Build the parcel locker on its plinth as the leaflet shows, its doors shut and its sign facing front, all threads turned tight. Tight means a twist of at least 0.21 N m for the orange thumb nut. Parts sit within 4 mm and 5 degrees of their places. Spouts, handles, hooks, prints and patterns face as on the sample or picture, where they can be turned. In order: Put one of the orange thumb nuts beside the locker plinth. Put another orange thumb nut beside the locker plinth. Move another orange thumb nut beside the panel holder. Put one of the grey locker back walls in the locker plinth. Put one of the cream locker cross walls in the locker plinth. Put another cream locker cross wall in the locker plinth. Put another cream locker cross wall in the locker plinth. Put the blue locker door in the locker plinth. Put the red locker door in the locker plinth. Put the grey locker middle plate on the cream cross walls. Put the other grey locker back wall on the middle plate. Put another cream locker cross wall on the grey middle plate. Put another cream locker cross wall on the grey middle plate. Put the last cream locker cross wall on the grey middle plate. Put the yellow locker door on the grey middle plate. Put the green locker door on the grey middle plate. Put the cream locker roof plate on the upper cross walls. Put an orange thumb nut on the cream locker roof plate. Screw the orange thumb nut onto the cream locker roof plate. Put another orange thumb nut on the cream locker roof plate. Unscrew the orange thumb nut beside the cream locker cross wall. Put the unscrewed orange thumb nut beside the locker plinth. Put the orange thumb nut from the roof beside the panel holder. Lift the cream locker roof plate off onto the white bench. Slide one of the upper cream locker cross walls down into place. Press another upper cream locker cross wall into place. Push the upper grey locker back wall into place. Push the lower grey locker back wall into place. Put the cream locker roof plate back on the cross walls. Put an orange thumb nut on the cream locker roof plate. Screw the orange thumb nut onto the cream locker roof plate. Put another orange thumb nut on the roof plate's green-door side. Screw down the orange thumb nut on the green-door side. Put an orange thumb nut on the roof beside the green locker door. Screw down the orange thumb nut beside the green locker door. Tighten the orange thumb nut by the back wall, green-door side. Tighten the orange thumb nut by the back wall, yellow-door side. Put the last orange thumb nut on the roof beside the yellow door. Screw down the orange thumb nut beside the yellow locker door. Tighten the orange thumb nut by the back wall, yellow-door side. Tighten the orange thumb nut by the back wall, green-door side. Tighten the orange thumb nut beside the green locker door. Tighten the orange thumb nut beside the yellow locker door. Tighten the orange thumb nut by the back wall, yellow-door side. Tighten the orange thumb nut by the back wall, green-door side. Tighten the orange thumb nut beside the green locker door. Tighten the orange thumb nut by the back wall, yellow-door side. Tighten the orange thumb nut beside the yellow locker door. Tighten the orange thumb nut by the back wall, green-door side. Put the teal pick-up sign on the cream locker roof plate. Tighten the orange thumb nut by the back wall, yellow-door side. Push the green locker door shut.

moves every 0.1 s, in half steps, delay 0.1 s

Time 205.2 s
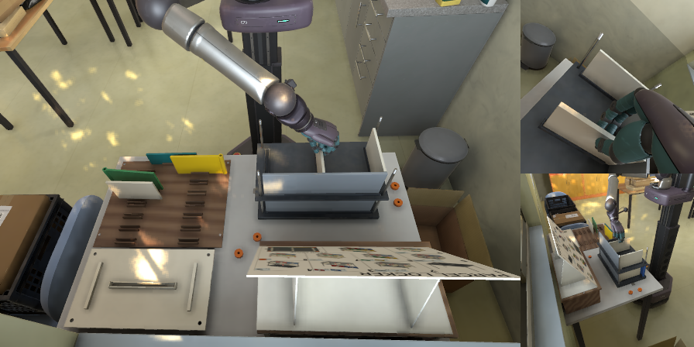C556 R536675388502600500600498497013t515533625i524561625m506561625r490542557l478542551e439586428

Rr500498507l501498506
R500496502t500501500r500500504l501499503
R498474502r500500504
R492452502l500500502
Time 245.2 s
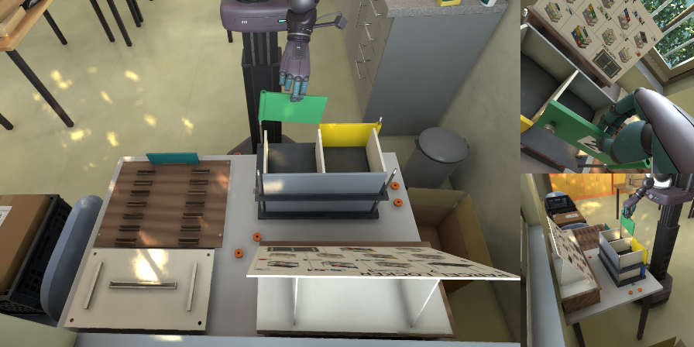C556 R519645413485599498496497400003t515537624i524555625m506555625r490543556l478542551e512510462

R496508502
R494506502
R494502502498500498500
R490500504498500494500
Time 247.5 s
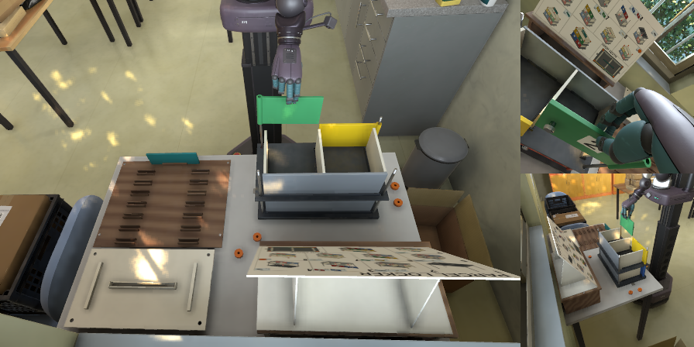C556 R516646413494600498495497400003t515537624i524555625m507555625r490543556l478542551e507510459

R494508502502498492500
R496516504
R498516504
hold
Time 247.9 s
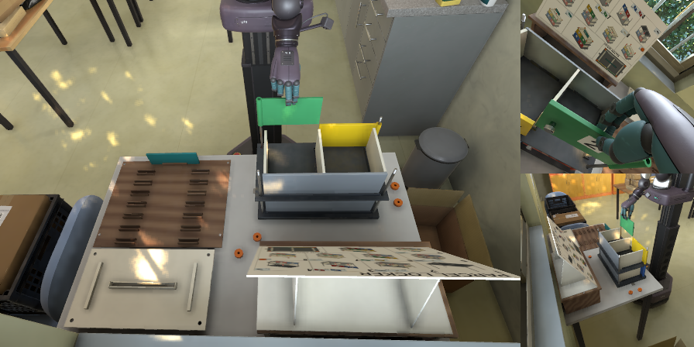C556 R515649413498600499496499400003t515537624i524555625m507555625r490543556l478542551e504511456

hold
hold
hold
R494520502498502496500
R492544502498504494500
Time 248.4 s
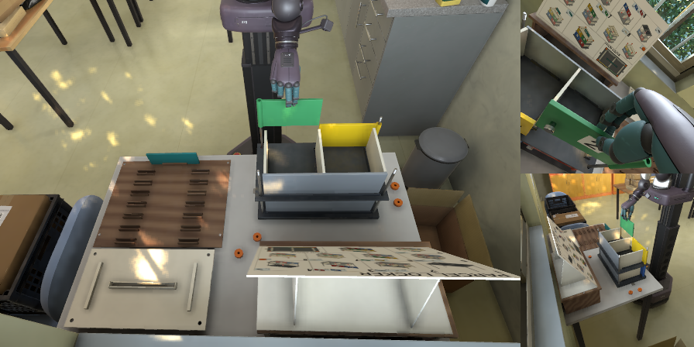C556 R516649413498600499496498400003t515537624i524555625m507555625r490543556l478542551e504512454

R492572502
R496590502
R498598504
R500596504
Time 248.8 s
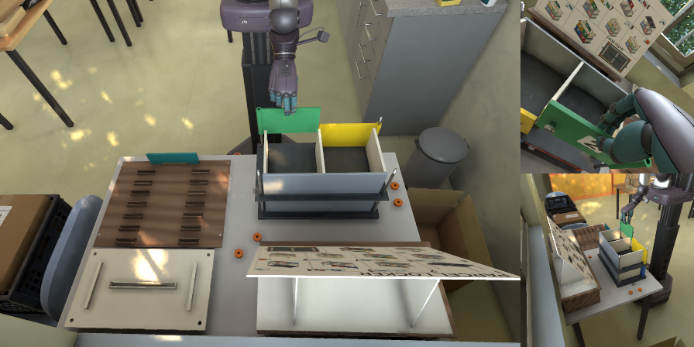C556 R515659413500600498494498400003t515537624i524555625m507555625r490543556l478542551e504521442

R498578504
R498556504
R498532504
hold
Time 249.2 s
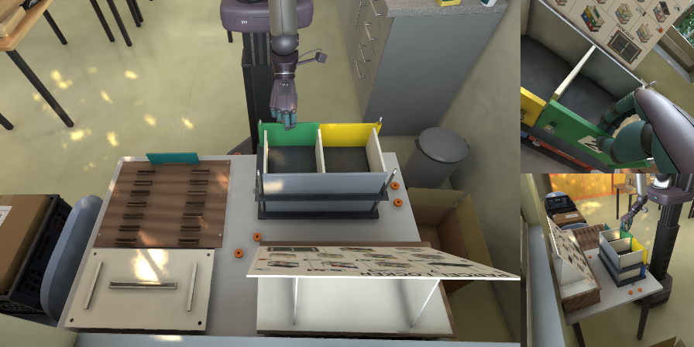C556 R515674413500600498494498400003t515537624i524555625m507555625r490543556l478542551e507538427

R498502502
hold
hold
Rt501507498i499496499m499497499
R498500502t500501500i500499500m500499500
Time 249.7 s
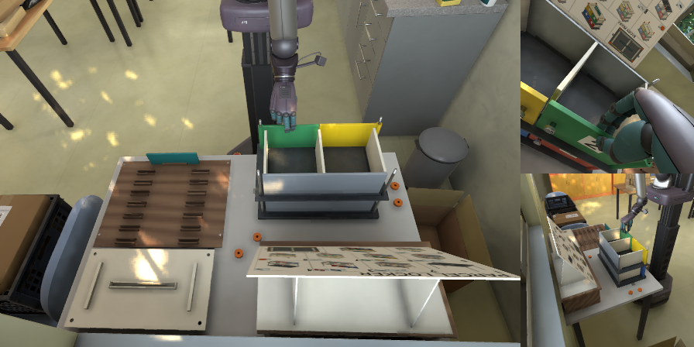C556 R515675413500600498494498400004t515537624i524555626m507556625r490543556l478542551e507538426

Rt500498500i500502500m500502500
Rt500496500i500504500m501504500
Rt500496500i500505500m500505500
Rm500503500
Rt500499500m499502500r500498504l500498503
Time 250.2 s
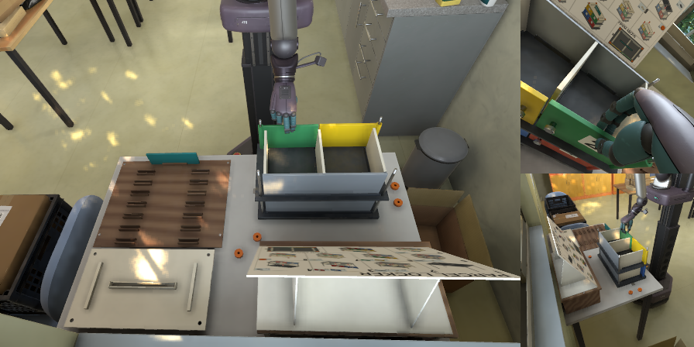C556 R515675413500600498494498400012t515533625i524559626m507560626r490543556l478542551e507538426

Rl500499503
R498488502r500498507l501498506
R498468502r500500504l501499503
R498442502r500500502
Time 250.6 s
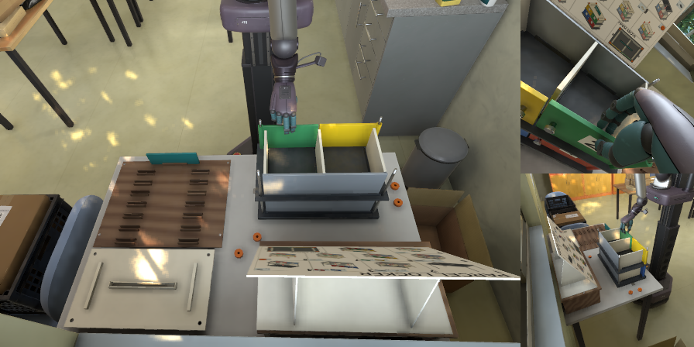C556 R515675413500600498494498400014t515532625i524561626m507561626r490541560l478540554e507538427

R498422502r500500502l500500502
R498416502
R498426502r500500502
R498448504r500500502l500500502
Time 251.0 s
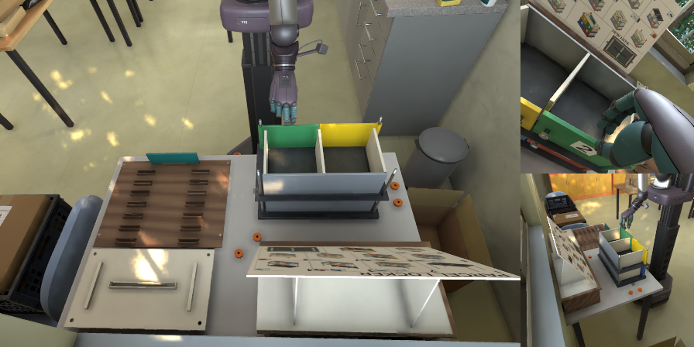C556 R515662413500600498494498400014t515532625i524561626m506561626r490541564l478540558e505523440

R498470502
hold
Rr500499501
Rl501499500
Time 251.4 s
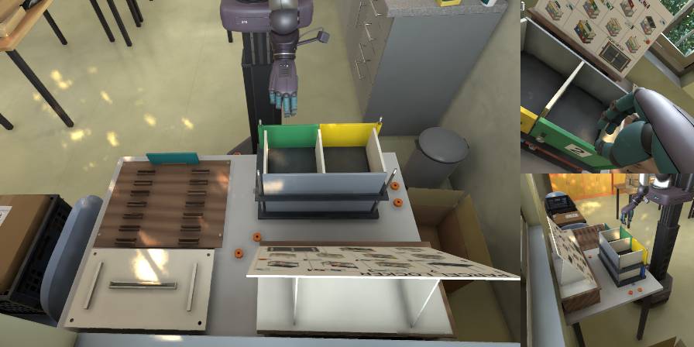C556 R515657413500600498494498400014t515532625i524561626m506561626r490541566l478540559e504519444

hold
Ri500501500
Rt500496501i500507501m499497497
Rt499482503i498522503m499486485
Rt500467501i496534501m499481466
Rt501462498i493536497m500487457
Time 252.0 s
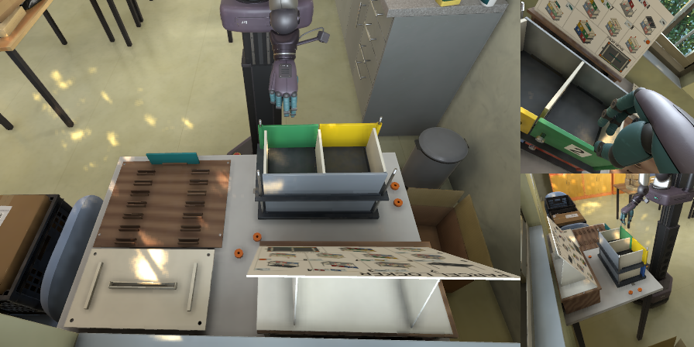C556 R515657413500600498494498400021t515527626i524569627m506556621r490540566l479539559e504519444

Rt501472496i493524495
Rm501500485
Rm501500495
Rm500501496
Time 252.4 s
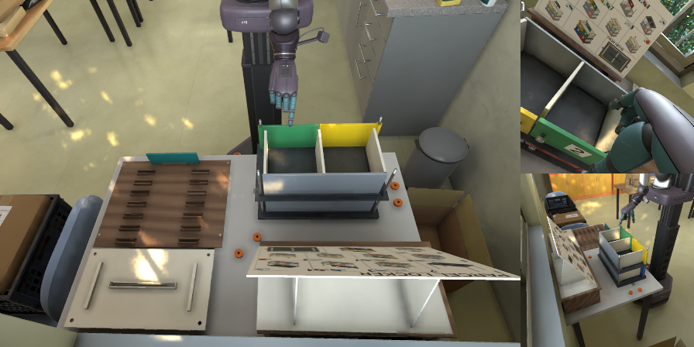C556 R515657413500600498494498400070t515489623i516605624m506542578r490540566l479539559e504519444

B501499500
B506494500
B515485500
B525475499
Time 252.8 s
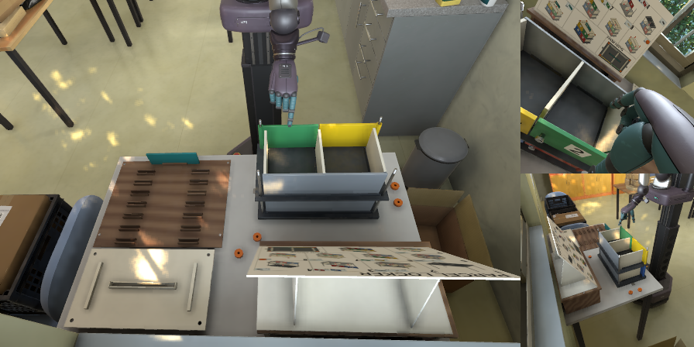C556 R514657412500600498494498400072t515488623i516606624m506544574r490540566l479539559e501519442

B534466499
B540459498
B543456499
B542457499
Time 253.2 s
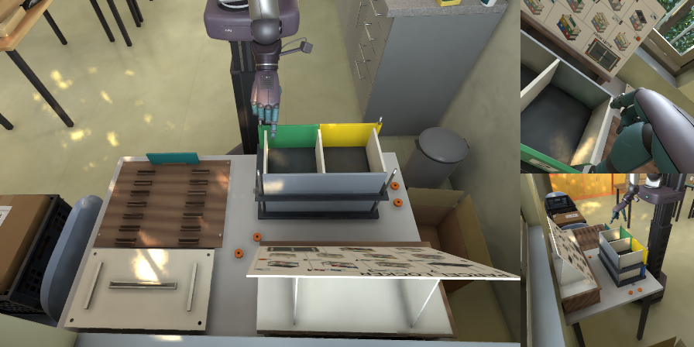C556 R497657398500600498494498400072t515488623i516606624m506544574r490540566l479539559e484519426

B539461499
B533467499
B525475499
B514485499
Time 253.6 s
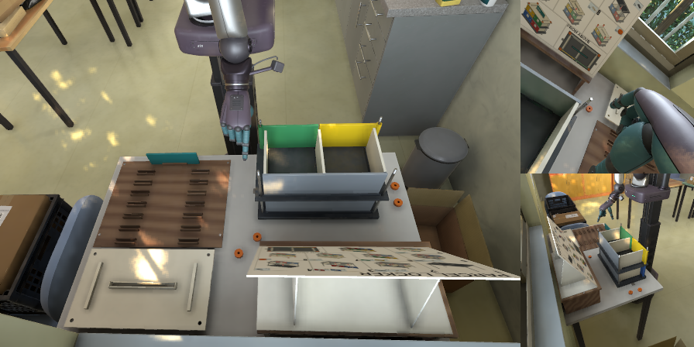C556 R481657382501600498494498400072t515488623i516606624m506544574r490540566l479539559e470519413

hold
hold
hold
hold
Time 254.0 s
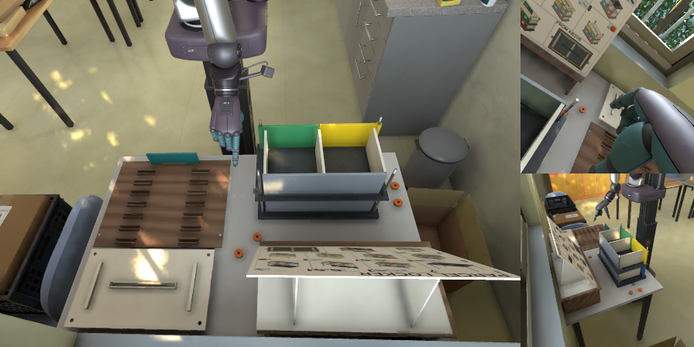C556 R479657381500600498493498400072t515488623i516606624m506544574r490540566l479539559e468519412

hold
hold
hold
hold
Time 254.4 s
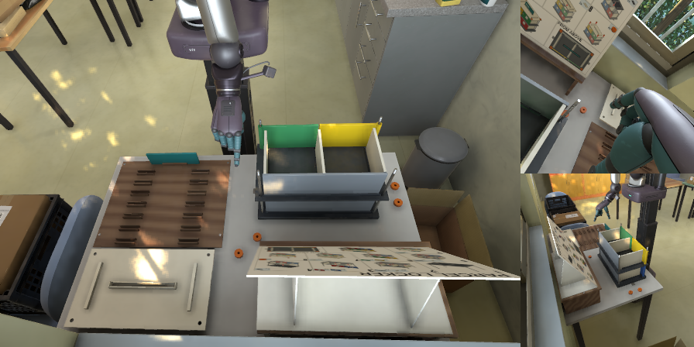C556 R479657380500600498493498400072t515488623i516606624m506544574r490540566l479539559e468519411

R480512484t500503501i500497501
R458526464t500511501i500488502
R435544441
R421552429t500512499i500487497
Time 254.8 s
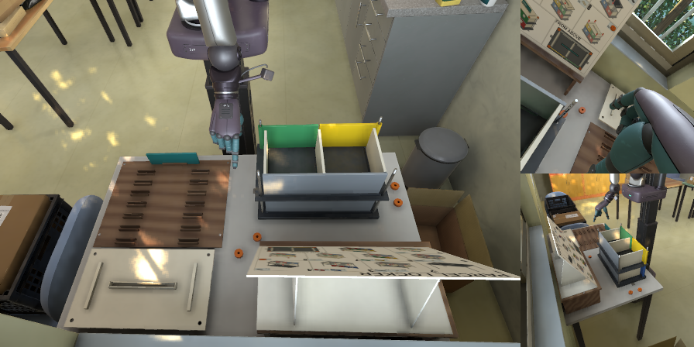C556 R475660377500600498493498400061t515495625i516598626m506544574r490540566l479539559e464522406

R413558423t500509495i500489491
R411560421500498500500t500511489i500487484
R409560421t500512484i500489486
R409560419t501511487i501490491
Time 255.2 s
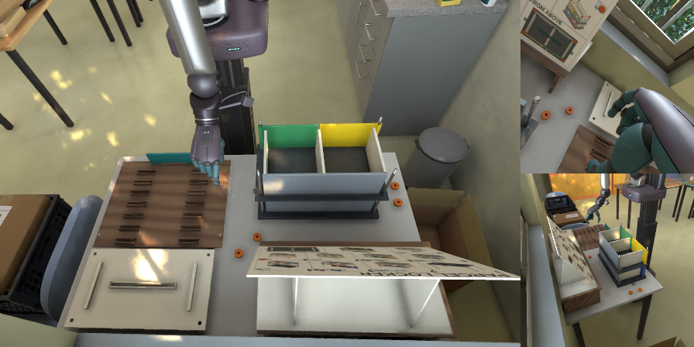C556 R461670363500600498494499400038t516509617i516580613m506544574r490540566l479539559e451533397

R411560419500500500500t501513492i501491497
R411560419t499502499i500499499r500500499
R411560421t500503499i500496500r500501500
R411560421t500502499
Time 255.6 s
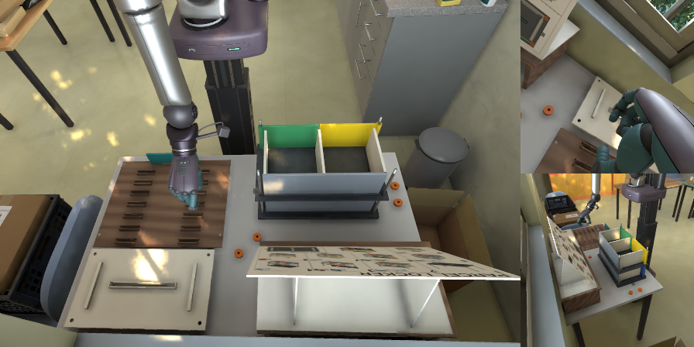C556 R446680349500600499494499400023t516520608i516573608m506544574r490540566l479539559e439544391

R413560421500500500500
R413560421
R415560421500498500500i500498499
R417560423t501503499i501495498m500500498r500500498l500501498
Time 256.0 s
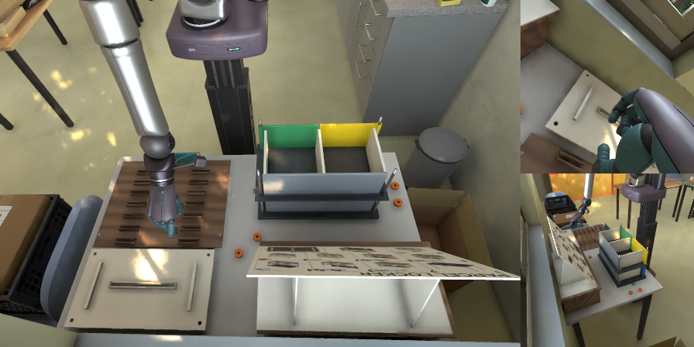C556 R433689337500600500495500400019t516523606i517570608m506544574r490541566l479539559e429553389

R417560425t501500500i500499499m501500500r500499500l500501500
R419560425t501501500i500502500m500500501l500500501
R421562427t500500501m500500501
R425564429500500502500
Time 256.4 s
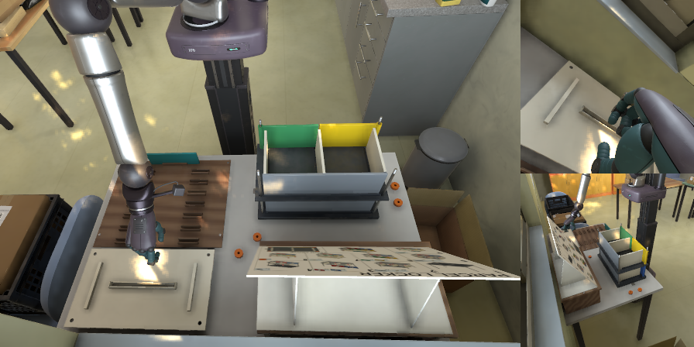C556 R418701322501600500496500400017t517524606i517569607m506543574r490540566l479539559e414573390

R427566433
R433566437
R445562451
R458554468
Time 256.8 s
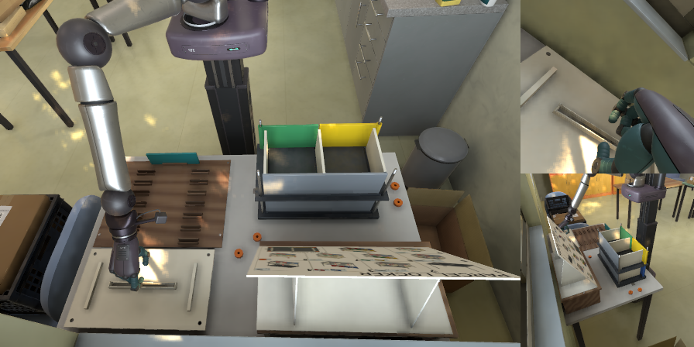C556 R406713311500600501496501400017t517524607i517570607m506543574r490540566l479539560e406595394

R476536484
hold
hold
hold
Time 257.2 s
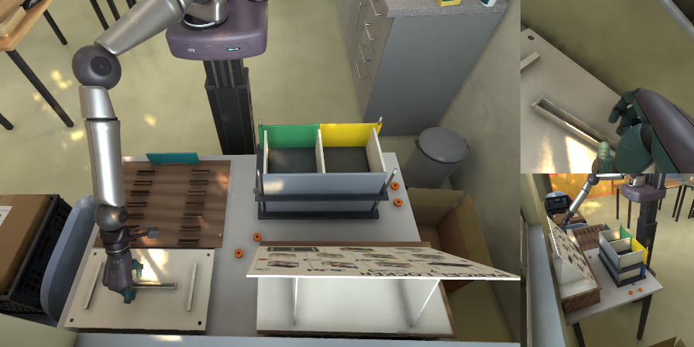C556 R401719307500600500496500400017t517524607i517570607m506543574r490540566l479539560e404603396

hold
hold
hold
R506496500
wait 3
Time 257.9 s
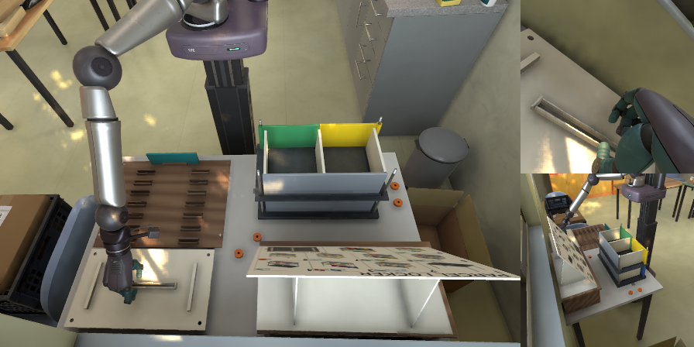C556 R402719307500600500495500400017t517524607i517570607m506543574r490540566l479539560e405603396

hold
R504510506500498500500
R506522508
R506530508
R504528504
